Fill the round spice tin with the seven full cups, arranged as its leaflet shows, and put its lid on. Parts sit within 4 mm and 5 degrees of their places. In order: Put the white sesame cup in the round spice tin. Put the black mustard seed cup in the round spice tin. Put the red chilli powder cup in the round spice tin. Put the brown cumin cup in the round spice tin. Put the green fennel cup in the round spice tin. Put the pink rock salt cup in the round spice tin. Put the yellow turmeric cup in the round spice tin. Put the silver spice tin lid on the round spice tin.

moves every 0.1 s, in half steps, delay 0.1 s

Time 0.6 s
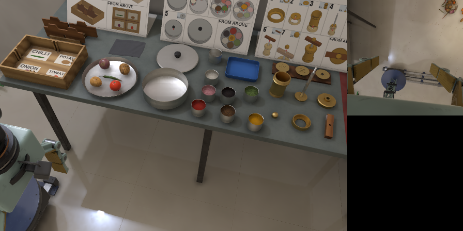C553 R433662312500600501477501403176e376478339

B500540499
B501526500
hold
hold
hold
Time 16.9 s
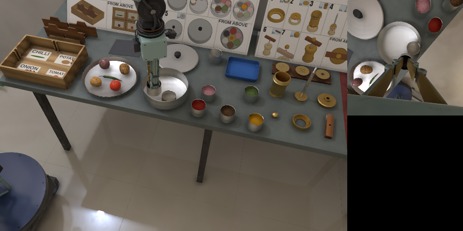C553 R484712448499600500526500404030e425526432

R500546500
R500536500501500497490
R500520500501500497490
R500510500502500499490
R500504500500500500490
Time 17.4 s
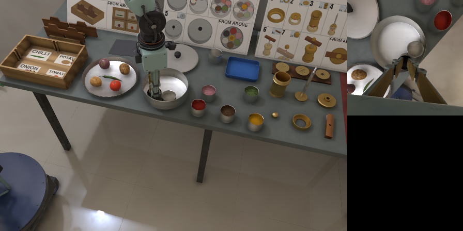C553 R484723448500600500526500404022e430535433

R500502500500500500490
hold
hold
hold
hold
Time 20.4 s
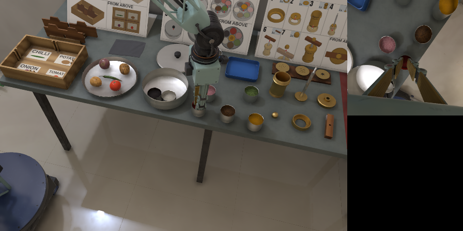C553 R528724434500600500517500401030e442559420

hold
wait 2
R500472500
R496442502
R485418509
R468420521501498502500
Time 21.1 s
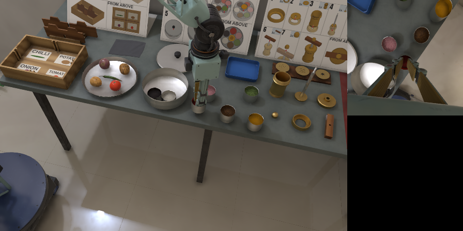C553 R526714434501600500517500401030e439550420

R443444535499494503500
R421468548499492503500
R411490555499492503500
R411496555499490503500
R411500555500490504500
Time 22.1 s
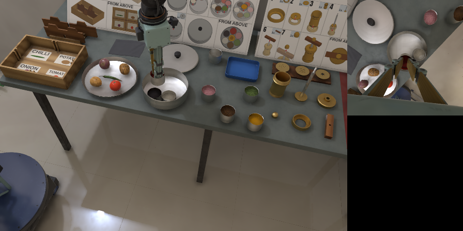C553 R483707460502600499532499405030e421523440

R473510517
R491502504502498504500
hold
hold
hold
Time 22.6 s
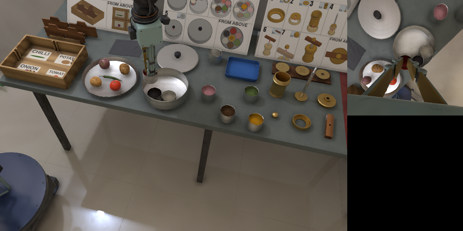C553 R480708462501600500534500406030e421523441

R501518502
R501538502
R501552502
R499554498
R499546498
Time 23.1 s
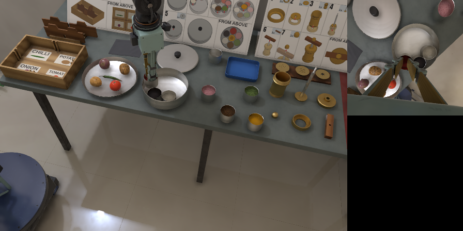C553 R480717462500600500534500406030e424529442

R500538500500500500490
R501520502499500498490
R500510500499500498490
R499504498502500499490
R499502498500500500490
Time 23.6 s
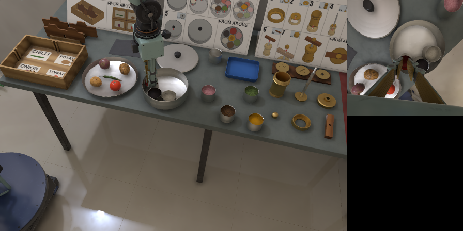C553 R480724462500600500534500406022e427535443

R500502500500500500500
hold
R500500500
hold
hold
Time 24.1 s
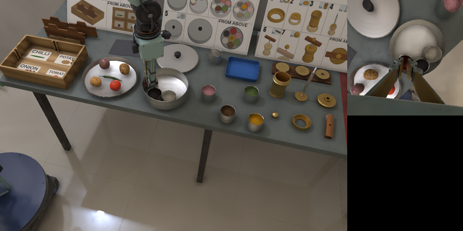C553 R480724462500600500534500406014e427535443

hold
R502472499500500500493
R509446496500502500500
R537438481500504500500
R570456465500506500500
R588480457501508502500
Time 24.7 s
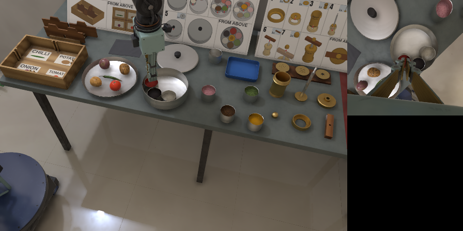C553 R485714460501600500532500405004e425529438

R593492457501510502500
R594500456500510500500
R595502454499510498500
R594502454498508496500
R595502454498508496500
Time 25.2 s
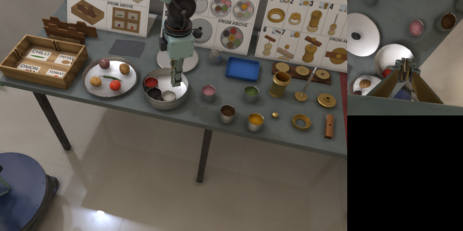C553 R510711448498600500524501403004e434542428

R594502454500508496500
R594502454500508496500
R596504455500506496500
R596504455499506494500
R594504454499508494500
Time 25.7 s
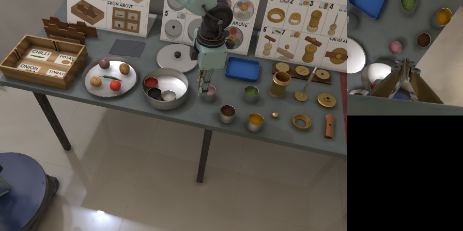C553 R535712436498600500517501402004e443561419

R590506456499508494500
R577514462
R558516473500502496500
R532512488
R514508496
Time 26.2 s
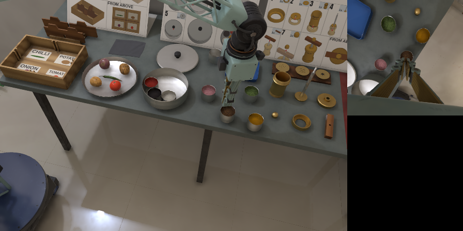C553 R554713427498600501513501401004e448583413

hold
R501500502498502496500
hold
hold
R499524498
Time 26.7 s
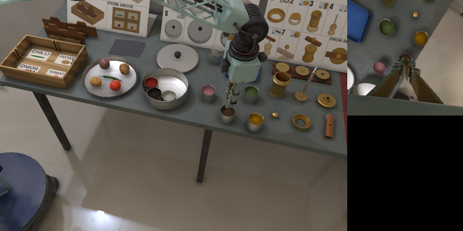C553 R555714427500600500512500401004e448581414

R501548497
R502554499
R500540500500500500529
R501520502
R500512500
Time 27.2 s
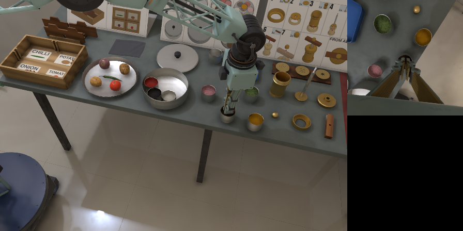C553 R555723427499600500512500401004e449589414

hold
hold
R500500500
hold
hold
hold
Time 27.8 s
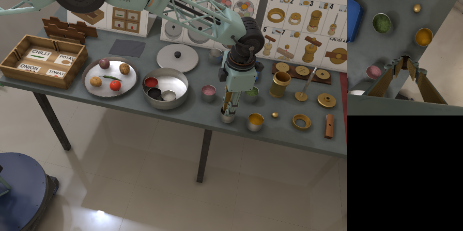C553 R555724427500600500512500401031e449590414

R498472501
R495444503
R480420514500498500500
R461424525500496500500
R441442539500494500500
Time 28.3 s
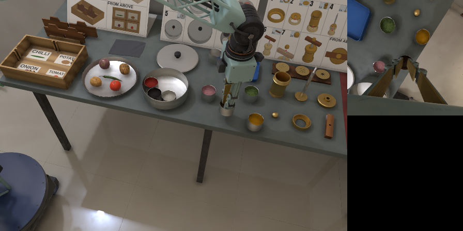C553 R552713428501600500513500401031e448578414

R425462548499494503500
R418484551500492504500
R414494553500492504500
R414496553500492504500
R415500555500492504500
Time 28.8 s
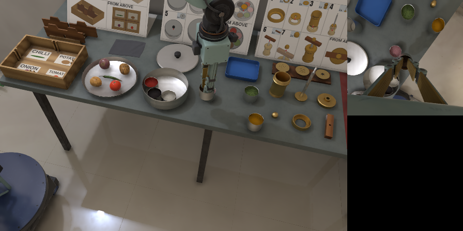C553 R529706442502600500520500402031e437547424

R414500553500492504500
R418502551500492504500
R432508543500494504500
R450516530500494504500
R474512516
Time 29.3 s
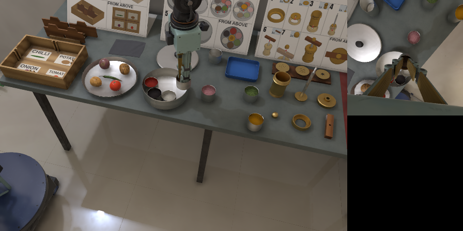C553 R511707453502600500526499403031e431537432

R492502506
hold
hold
R502518499
R502538499501500502500
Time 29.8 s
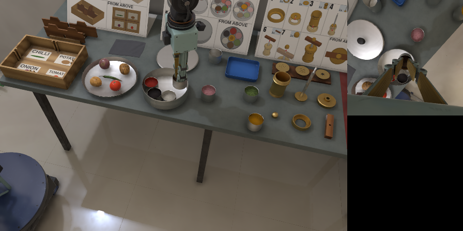C553 R509709455501600500527500404031e431538433

R500552500
R500554500
R501546502
R500538500499500498490
R498522501499500498490
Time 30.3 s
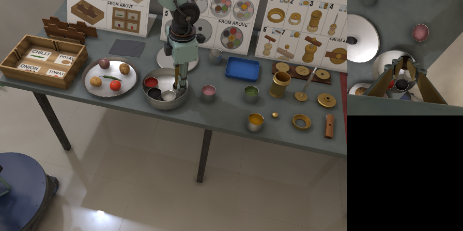C553 R509722455499600500527500404031e435548434

R498510501502500499490
R500504500502500499490
R499502498500500500490
R500500500500500500494
hold
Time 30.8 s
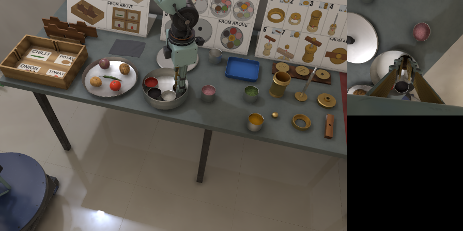C553 R509724455500600500527500404012e436549434

R500500500
hold
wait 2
R500470500500500500496
R506444499
R535438499500502496500
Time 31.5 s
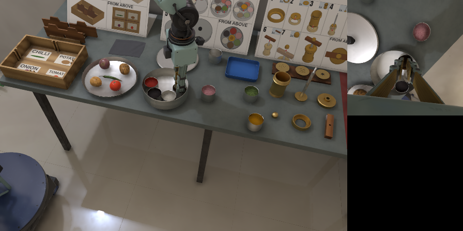C553 R509722455500600500527500404011e435547434

R569458497501504493500
R592482495501504493500
R603492494502502490500
R608502494503502488500
R608502494503504488500
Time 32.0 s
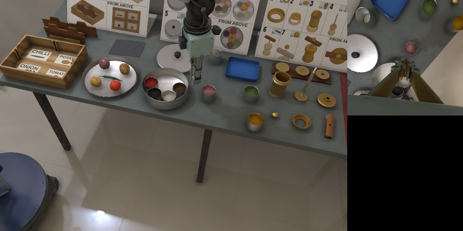C553 R530712454506600501525500403005e438553431

R608500494502504486500
R608504496504504485500
R607504497503502483500
R608504494503502483500
R606504495503502483500
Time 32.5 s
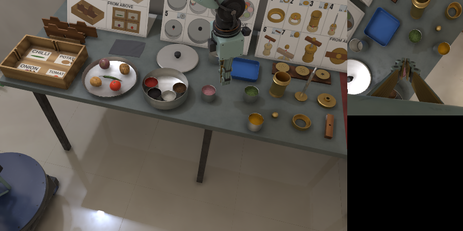C553 R558711453514599503522500402005e445575428

R600506493503504483500
R586512495503502483500
R572518498502502486500
R547516500
R522510501
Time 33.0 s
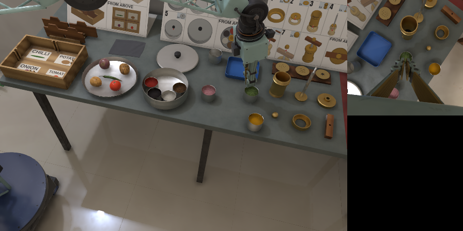C553 R579713452522597505520500402005e448604426

hold
hold
hold
hold
R501520502
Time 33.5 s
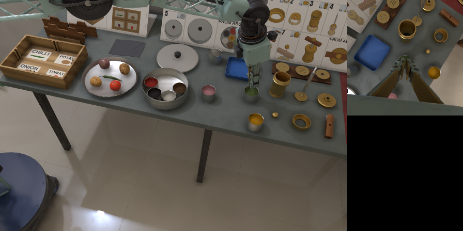C553 R581714452524597505520500402005e448602426

R498542501
R498550501
R500536500499500498508
R497520499500500500500
R488514499500500504500
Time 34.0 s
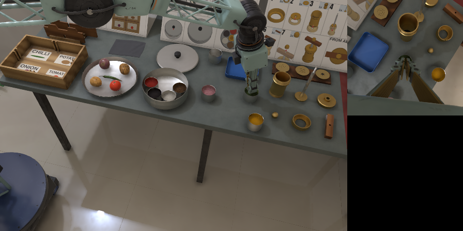C553 R580722452524597504520500402005e448610426

R469506495499500512500
R454500491497500517500
R459498493496500515500
R473500495498500510520
R488504497
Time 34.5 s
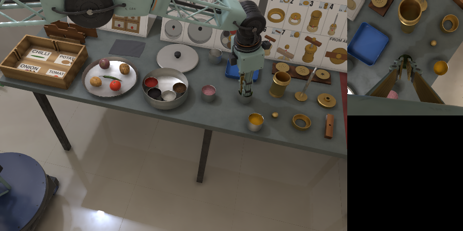C553 R573724451515599503520500402015e448608426

R497506497
hold
R498504501
hold
hold
